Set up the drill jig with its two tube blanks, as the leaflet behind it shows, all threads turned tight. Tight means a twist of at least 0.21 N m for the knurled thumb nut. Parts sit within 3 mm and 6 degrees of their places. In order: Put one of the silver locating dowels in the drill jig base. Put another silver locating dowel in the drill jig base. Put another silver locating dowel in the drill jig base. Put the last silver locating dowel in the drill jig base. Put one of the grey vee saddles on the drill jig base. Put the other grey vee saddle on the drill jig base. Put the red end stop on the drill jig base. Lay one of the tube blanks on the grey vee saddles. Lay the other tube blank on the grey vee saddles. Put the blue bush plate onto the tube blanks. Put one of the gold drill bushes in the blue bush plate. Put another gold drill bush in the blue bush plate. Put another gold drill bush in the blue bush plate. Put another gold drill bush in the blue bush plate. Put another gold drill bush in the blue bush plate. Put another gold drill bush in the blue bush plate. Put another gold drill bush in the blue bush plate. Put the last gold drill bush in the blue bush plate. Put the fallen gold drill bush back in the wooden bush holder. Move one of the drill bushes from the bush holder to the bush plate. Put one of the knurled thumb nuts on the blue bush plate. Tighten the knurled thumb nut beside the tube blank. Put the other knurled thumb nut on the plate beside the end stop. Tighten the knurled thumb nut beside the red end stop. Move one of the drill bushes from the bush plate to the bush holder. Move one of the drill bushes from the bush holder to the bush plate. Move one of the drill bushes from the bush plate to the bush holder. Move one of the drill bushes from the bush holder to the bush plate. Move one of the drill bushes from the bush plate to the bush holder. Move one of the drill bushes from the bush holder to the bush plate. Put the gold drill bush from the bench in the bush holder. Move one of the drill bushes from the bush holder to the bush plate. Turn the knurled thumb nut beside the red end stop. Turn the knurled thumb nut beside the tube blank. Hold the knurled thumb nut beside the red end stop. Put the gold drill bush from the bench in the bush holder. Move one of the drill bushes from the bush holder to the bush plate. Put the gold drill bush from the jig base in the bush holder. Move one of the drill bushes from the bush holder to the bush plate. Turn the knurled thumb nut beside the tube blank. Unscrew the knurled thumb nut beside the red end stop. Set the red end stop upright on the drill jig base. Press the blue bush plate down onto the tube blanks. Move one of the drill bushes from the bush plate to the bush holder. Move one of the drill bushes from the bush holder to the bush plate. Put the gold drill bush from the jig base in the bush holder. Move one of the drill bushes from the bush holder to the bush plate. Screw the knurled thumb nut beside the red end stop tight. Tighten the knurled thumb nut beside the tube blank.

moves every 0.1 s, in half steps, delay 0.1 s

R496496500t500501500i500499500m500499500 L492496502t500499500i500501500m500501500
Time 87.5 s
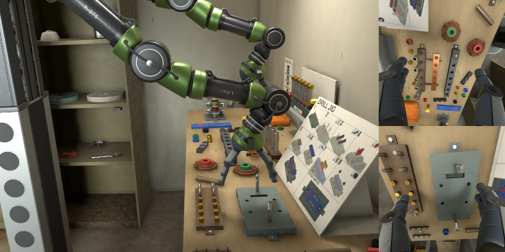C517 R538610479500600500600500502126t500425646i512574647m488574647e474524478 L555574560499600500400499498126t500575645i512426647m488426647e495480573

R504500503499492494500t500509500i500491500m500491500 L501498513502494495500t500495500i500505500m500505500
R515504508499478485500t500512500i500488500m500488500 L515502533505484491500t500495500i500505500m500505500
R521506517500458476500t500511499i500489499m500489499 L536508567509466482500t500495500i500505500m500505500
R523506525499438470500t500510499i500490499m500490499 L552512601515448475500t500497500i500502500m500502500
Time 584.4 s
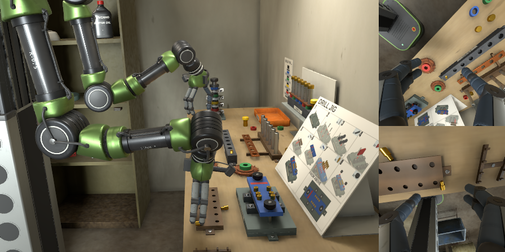C517 R501618453487599491502491400081t500451646i512550647m488549647e423562451 L508583584500600500575500566078t500548646i512453647m488453647e416563564

R598476529465430477500t500512500i500489500m500488500
R587476530459426473500t500512500i500488500m500488500
R575474527457426474500t500512500i500488500m500488500
R561472522453426476500t500512500i500488500m500488500
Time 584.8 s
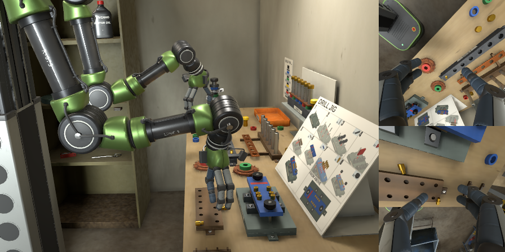C517 R516614456502596471535472411053t500466646i512537647m488535647e434560453 L508583584500600500575500566078t500548646i512453647m488453647e416563564

R548468517451426477500t500512500i500487500m500487500
R537462513450426479500t500505500i500488500m500494500
R528458509448426483500t500505500i500494500m500494500
R519454507445426486500t500502499i500498499m500498499
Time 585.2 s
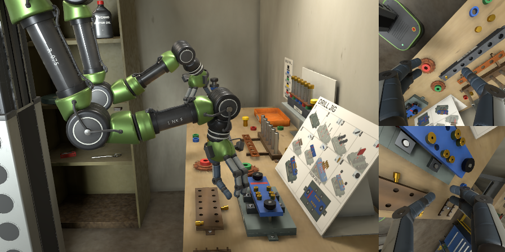C517 R525609459529584454560447441025t500479646i512522647m488521647e435560457 L508583585500600500575500566078t500548646i512453647m488453647e416563564

R509450505444428489500t500506498i500497498m500495498
R493458503443430496500t500502499i500497499m500498499
R472472502442434503500t500504499i500496499m500497499
R445494497439438511500i500496500m500497500
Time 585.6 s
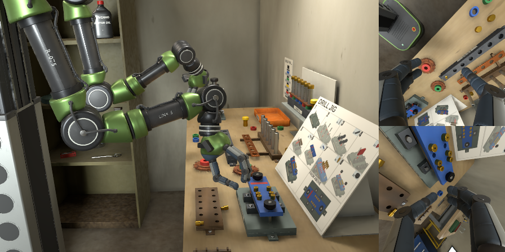C517 R529602460553567448571431485017t500483644i512518646m488517646e430561459 L508584585500600500575500566078t500548646i512453647m488453647e416563564

R418514495437440516500
R396528485437446521500t500497501i500502501m500501501
R379538473438452523500
R377542460441456517500m500502501
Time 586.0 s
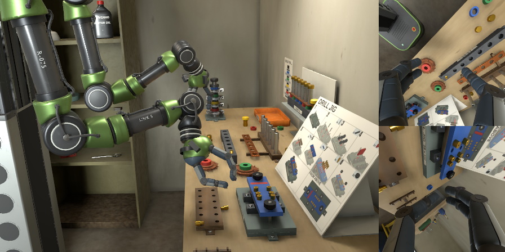C517 R519602460566554448574440530013t500485644i512515646m488515646e417563455 L508584585500600500575500566078t500548646i512453647m488453647e416563564

R384546451446454508500
R410548454454446495500
R444548465465436481500
R470546479476428472500
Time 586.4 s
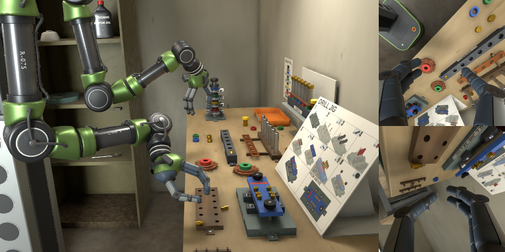C517 R502609453575544451565458563018t500482645i512517646m488517647e400562445 L508583585500600500575500566078t500548646i512453647m488453647e416563564

R485544487485424467500
R492540493490426469500
R493536494496434473500
R493532499499448478500
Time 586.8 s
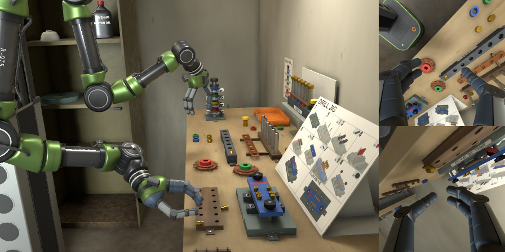C517 R499615451593528475535460585018t500482645i512517646m488517647e385558436 L508583584500600500575500566078t500548646i512453647m488453647e416563564

R493530499501460484500
R494526501501474488500
hold
hold
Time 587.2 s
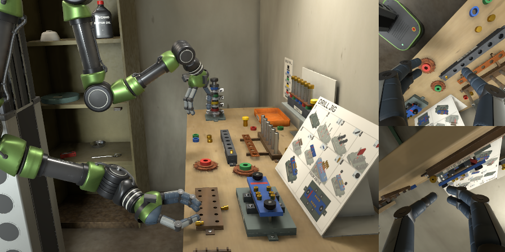C517 R498620451599516503503459591018t500482645i512517646m488517647e377556439 L508583584500600500575500566078t500548646i512453647m488453647e416563564

R500502500500498500500
hold
hold
hold
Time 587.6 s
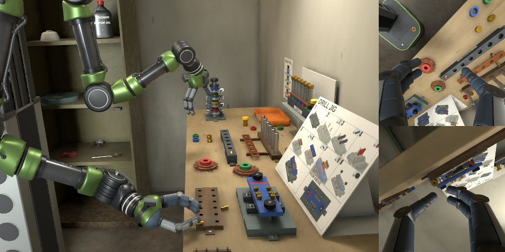C517 R498621451599515506500459591018t500482645i512517646m488517647e377556440 L508583584500600500575500566078t500548646i512453647m488453647e416563564

R499508498500498500500
R498518496500494500500
R498528496500492500500
R496530497500492500500
R497526499500494500500
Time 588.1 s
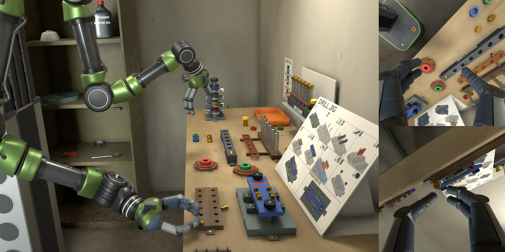C517 R498623451598515508499459591018t500482645i512517646m488517647e377556441 L508583584500600500575500566078t500548646i512453647m488453647e416563564

R497518499
hold
hold
hold
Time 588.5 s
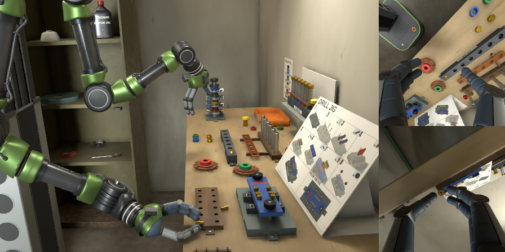C517 R498627451598515511496459591018t500482645i512517646m488517647e378557443 L508583584500600500575500566078t500548646i512453647m488453647e416563564

hold
Rt500503501i500496500m500496500
Rt500504501i500495500m500495500
Rt500504500i500495500m500495500
Rt500506500i500495500m500495500
Rt500506500i500495500m500495500
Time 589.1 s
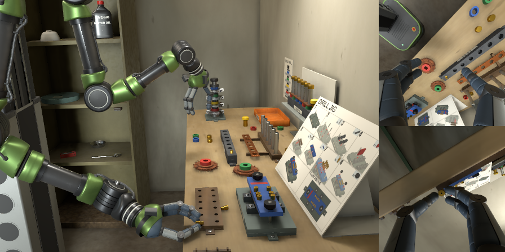C517 R498627451598515511496459591011t500485646i512514647m488513647e378557443 L508583584500600500575500566078t500548646i512453647m488453647e416563564

Rt500505500i500494500m500495500
Rt500499499i500499499m500494499
Rt500503498i500496498m500499499
Rt500507497i500493497m500498498
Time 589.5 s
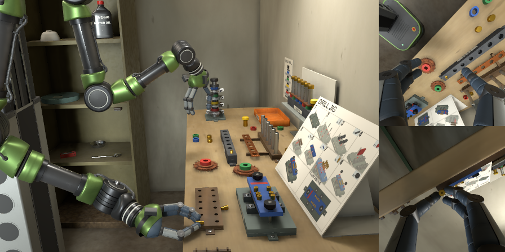C517 R498627451598515511496459591004t500488646i512513648m488507647e378557443 L508583584500600500575500566078t500548646i512453647m488453647e416563564

Rt500510497i500492497m500497498
Ri500491497
Rt500507497
Rt500504498i500493497m500501500
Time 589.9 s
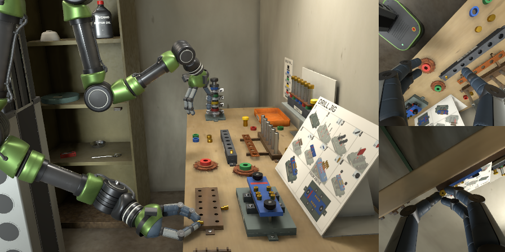C517 R498627451598515511496459591000t500491645i512513648m488504645e378557443 L508583584500600500575500566078t500548646i512453647m488453647e416563564

Rt500502499m500503501
hold
Ri500493498
hold
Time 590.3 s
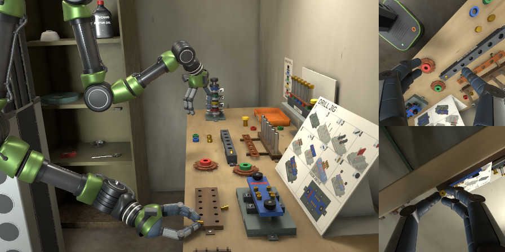C517 R498627451598515511496459591002t500490645i512513647m488505645e378557443 L508583584500600500575500566078t500548646i512453647m488453647e416563564

R498498501
R498488501
R498478501
R498478501
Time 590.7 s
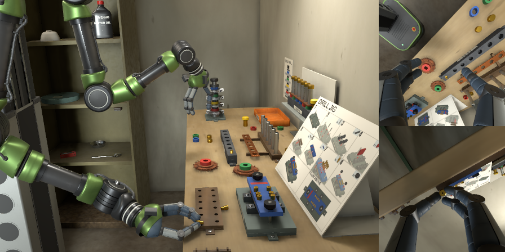C517 R498627451598516511496459591002t500490645i512513648m488506645e378557443 L508583584500600500575500566078t500548646i512453647m488453647e416563564

hold
hold
hold
hold
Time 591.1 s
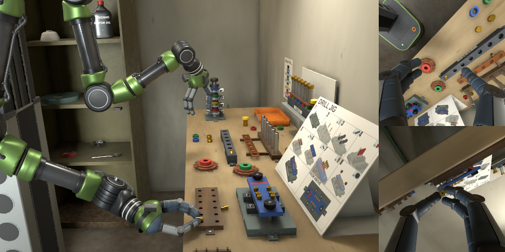C517 R498624451598516511496459591002t500490645i512513648m488506645e376556443 L508583584500600500575500566078t500548646i512453647m488453647e416563564

Rm500503500
hold
hold
Rt500502499m500503499
Rm500503500
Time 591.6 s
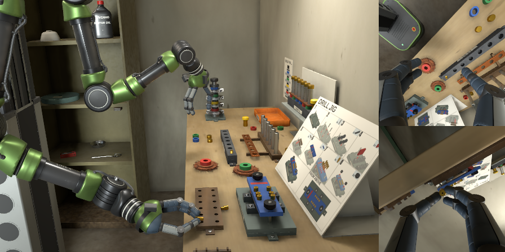C517 R498624451598515511496459591004t500490645i512513648m488509645e376556443 L508583584500600500575500566078t500548646i512453647m488453647e416563564

Rm500503500
Rt500503499m500504501
hold
hold
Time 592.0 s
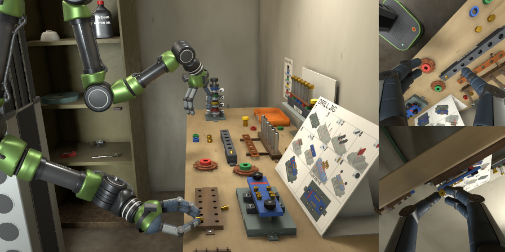C517 R498624451598515511496459591006t500489645i512512647m488513645e376556443 L508583584500600500575500566078t500548646i512453647m488453647e416563564

Rm500504500
hold
Rm500504501
Rm500505501
hold
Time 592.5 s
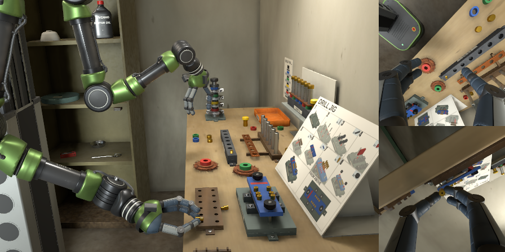C517 R498624451598515511496459591008t500489645i512512647m488517646e376556443 L508583584500600500575500566078t500548646i512453647m488453647e416563564

Rm500504500
Rm500504500
hold
hold
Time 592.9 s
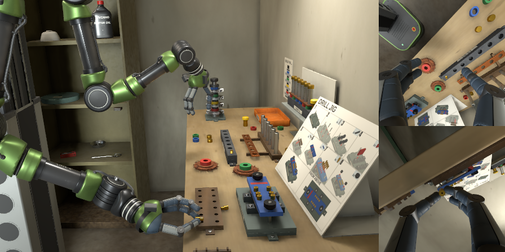C517 R498624451598515511496459591010t500489645i512512647m488521646e376556443 L508583584500600500575500566078t500548646i512453647m488453647e416563564

Rm500504500
Rm500505500
hold
Rm500505500
Rm500505500
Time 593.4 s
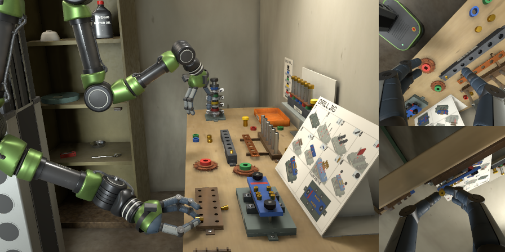C517 R498624451598515511496459591013t500489645i512512647m488527646e376556443 L508583584500600500575500566078t500548646i512453647m488453647e416563564

Rm500505500
Rm500504500
hold
hold
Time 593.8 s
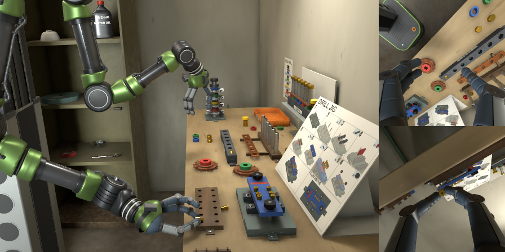C517 R498624451598515511496459591016t500489645i512512647m488533646e376556443 L508583584500600500575500566078t500548646i512453647m488453647e416563564

R505474502
R516452506
R545430516500498500500
R569426525500494504500
R575438527499484516500
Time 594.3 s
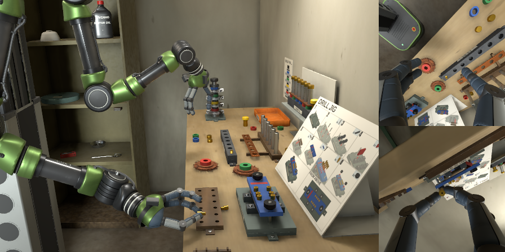C517 R500619452598516511496459591017t500489645i512512647m488534646e375556442 L508583584500600500575500566078t500548646i512453647m488453647e416563564

R565454520497474526500
R552466516497466535500
R545472512493460537500
R544474513492456539500
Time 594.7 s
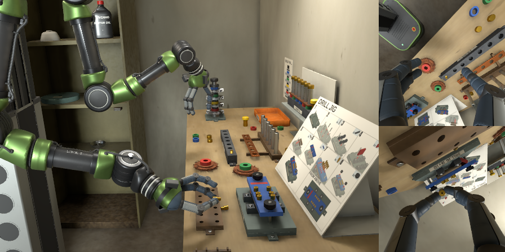C517 R511611455594527521492459591017t500489645i512512647m488534646e378557447 L508584584500600500575500566078t500548646i512453647m488453647e416563564

R545476512488454541500
R552476516484448545500
R560478518480440551500
R565478525473434555500
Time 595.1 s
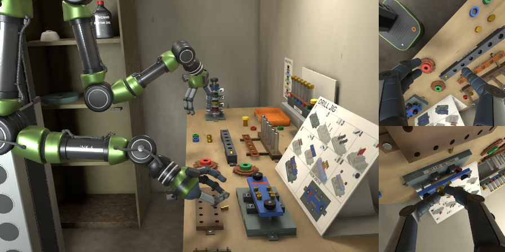C517 R518608457579547538480461590017t500489645i512512647m488534646e386560453 L508583584500600500575500566078t500548646i512453647m488453647e416563564

R568478528469430557500
R568480528464430555500
R570482527460430552500
R570482527454430548500
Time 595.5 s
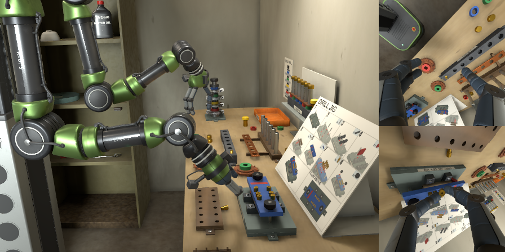C517 R528606461546572551461465585017t500489645i512512647m488534646e409563452 L508583584500600500575500566078t500548646i512453647m488453647e416563564

R571484528451432545500
R571486528446432541500
R570490531445434537500
R568494532444434531500
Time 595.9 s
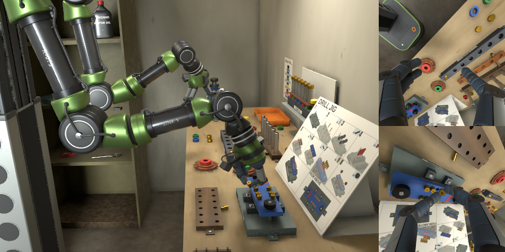C517 R537605464512589544442471576017t500489645i512512647m488534646e438559453 L508583584500600500575500566078t500548646i512453647m488453647e416563564

R565498531444436526500
R557504528448442520500
R549510523451450514500
R532518516464462508500
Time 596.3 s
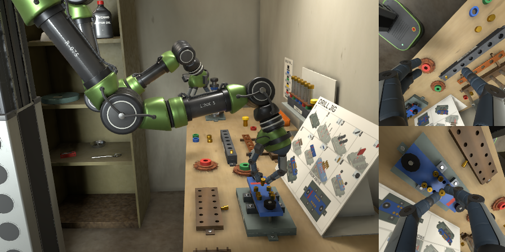C517 R549605469483598511420480557017t500489645i512512647m488534646e458550460 L508583584500600500575500566078t500548646i512453647m488453647e416563564

R518522509476474505500
R506518504486486502500
hold
hold
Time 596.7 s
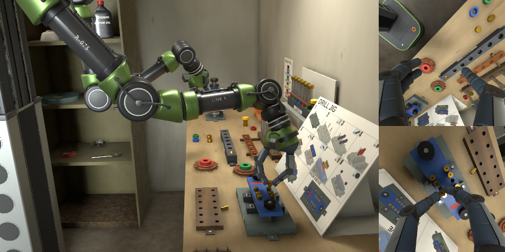C517 R553608470478597491412484545017t500489645i512512647m488534646e465545464 L508584585500600500575500566078t500548646i512453647m488453647e416563564

hold
hold
R496510497502500495500
R496520497502500490500
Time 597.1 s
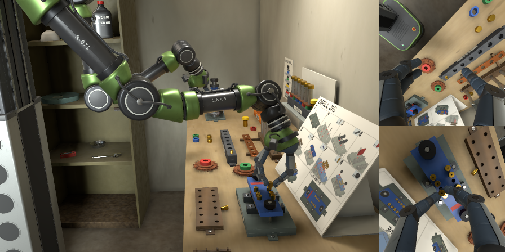C517 R553609471478597490412485545017t500489645i512512647m488534646e465545465 L508583585500600500575500566078t500548646i512453647m488453647e416563564

R496520497
R499514498500500491500
R497506499498500490500
R496504500498500486500
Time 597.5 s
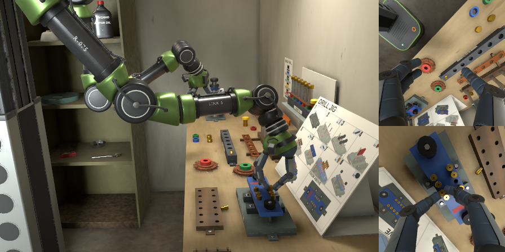C517 R553612470483598490411489544017t500489645i512512647m488534646e463546464 L508583585500600500575500566078t500548646i512453647m488453647e416563564

R492502502497500484500
R491502500497500484500
R493502499499500487500
hold
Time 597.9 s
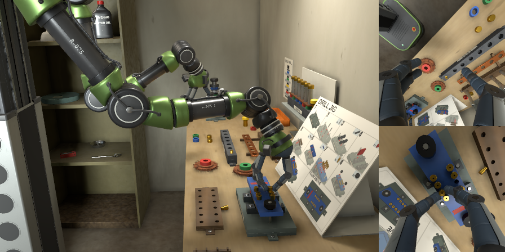C517 R553612470491599489411497545017t500489645i512512647m488534646e459549464 L508583585500600500575500566078t500548646i512453647m488453647e416563564

hold
hold
R498498501
hold
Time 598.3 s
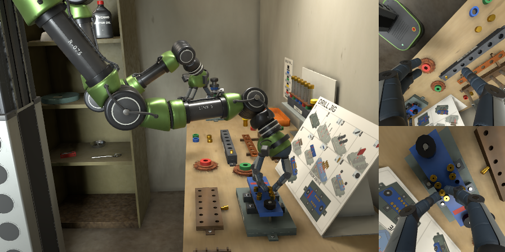C517 R553612470493599488411499545017t500489645i512512647m488534646e457550464 L508584585500600500575500566078t500548646i512453647m488453647e416563564

hold
Rt500497499i500503499
hold
Rt500497499
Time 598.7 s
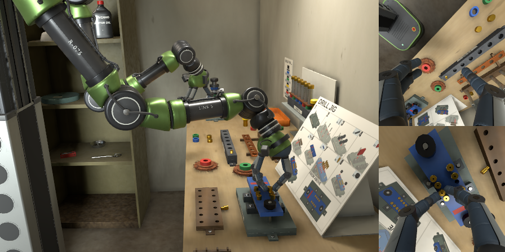C517 R553612470493599488411499545019t500488645i512514647m488534646e457550464 L508583585500600500575500566078t500548646i512453647m488453647e416563564

Rt500496500i500503500
Rt500497501i500502501
Rt500499501i500501500
hold
